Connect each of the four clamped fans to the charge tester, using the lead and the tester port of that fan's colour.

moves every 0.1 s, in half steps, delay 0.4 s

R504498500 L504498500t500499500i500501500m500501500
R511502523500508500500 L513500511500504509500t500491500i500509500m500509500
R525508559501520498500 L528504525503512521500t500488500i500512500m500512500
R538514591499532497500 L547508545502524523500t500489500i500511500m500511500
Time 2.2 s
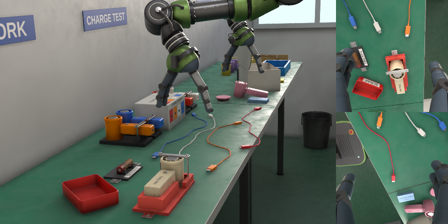C514 R568565681500600500419500559126t500425646i512574647m488574647e634483673 L508565545500600500581500441126t500575645i512426647m488426647e579492562

R548516607499538497500 L562508561500536518500t500489500i500511500m500511500
R556516611499540497500 L568510570497542507500t500489500i500511500m500511500
R559518608500540496500 L567512572496546498500t500489500i500511500m500511500
R561518605500540496500 L567514572495546491500t500489500i500511500m500511500
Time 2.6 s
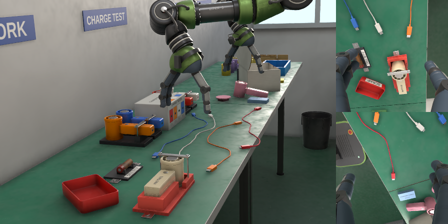C514 R569566686501600500423500563126t500425646i512574647m488574647e635483674 L509566547494600501579505439112t500565646i512436647m488436647e583495563

R563518601500540496500 L566516571496548489500t500489500i500511500m500511500
R564518602501540498500 L567516572495548491500t500489500i500511500m500511500
R563518604502544501500 L569516573497548492500t500489500i500511500m500511500
R560516602503546504500 L571514574496548494500t500489500i500512500m500512500
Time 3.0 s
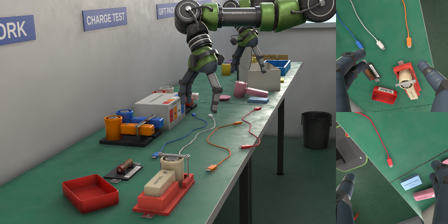C514 R578569704503600499439503579126t500425646i512574647m488574647e639484684 L520568558490600501562507422086t500552646i512449647m488449647e600505568

R553514594505548504500 L573514575498548495500t500488500i500512500m500512500
R545512577504542506500 L570514576497548496500t500488500i500512500m500512500
R535510561505534504500 L568516575499548497500t500491500
R525506541503522504500 L567516572499548497500t500489497i500508498m500508498
